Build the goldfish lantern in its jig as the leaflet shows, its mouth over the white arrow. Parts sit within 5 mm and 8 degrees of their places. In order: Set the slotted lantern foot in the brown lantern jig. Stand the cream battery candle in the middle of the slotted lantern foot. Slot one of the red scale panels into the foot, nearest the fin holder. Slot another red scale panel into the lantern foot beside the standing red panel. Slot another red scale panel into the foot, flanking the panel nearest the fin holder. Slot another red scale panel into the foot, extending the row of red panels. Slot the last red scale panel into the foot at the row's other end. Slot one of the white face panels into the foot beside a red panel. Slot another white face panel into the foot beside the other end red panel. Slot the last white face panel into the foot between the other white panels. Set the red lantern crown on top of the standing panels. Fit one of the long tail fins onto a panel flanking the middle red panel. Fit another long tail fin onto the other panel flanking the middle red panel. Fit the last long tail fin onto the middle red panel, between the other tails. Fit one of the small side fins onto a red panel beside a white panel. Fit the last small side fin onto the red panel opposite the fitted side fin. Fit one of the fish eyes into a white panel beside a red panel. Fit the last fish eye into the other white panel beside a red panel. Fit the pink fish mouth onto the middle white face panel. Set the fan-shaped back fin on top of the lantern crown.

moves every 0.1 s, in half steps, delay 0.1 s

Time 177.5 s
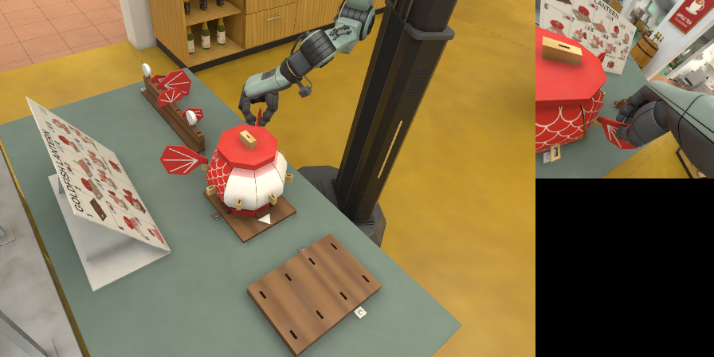C547 R504664457495600502401495515011t519541649i531571651m508571650r487551569e576623531

R500498500i500500499m500500499r500499506
R501482498r500498505
R500464500500502500500r500498504
R492454509r500499502
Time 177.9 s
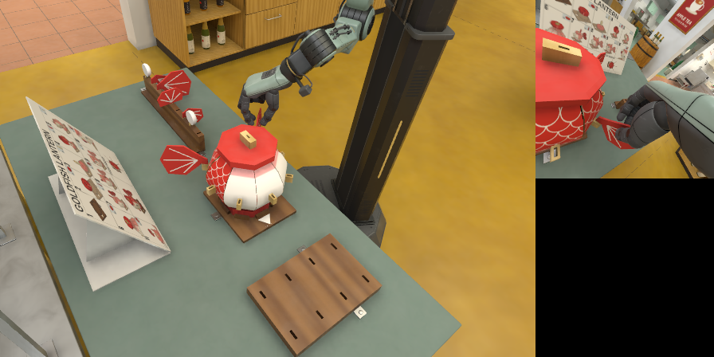C547 R504663457495600502401495515013t519540649i531572650m508572650r487549578e575623530

R478454522502504501500
R457458545502510501500
R440464562500514500500
R432472569500514500500
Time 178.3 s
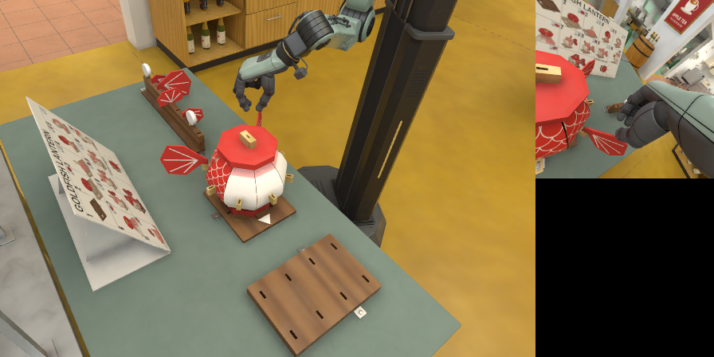C547 R497652464495600503402495521013t519540649i531572650m508572649r487548579e576623528

R428476571501514503500
R426480570501514503500
R424486569501514503500
R424494569501514503500
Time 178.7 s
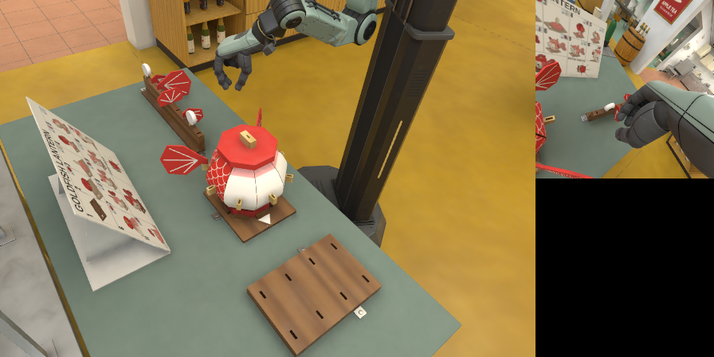C547 R483647477496600502405495530013t519540649i531572650m508572649r487548579e575623525

R423500571501514503500
R422506570501514503500
R421512567500516504500
R421516567498518503500
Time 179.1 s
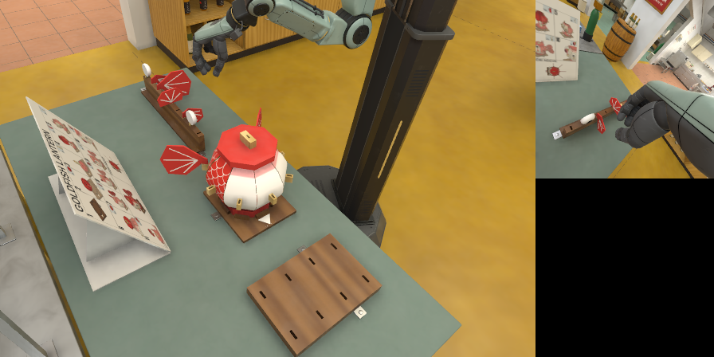C547 R464647495496600502409495541013t519540649i531572650m508572649r487548579e567623519

R424520566497518501500
R424522566496520502500
R424524566496522502500
R424528566496524502500
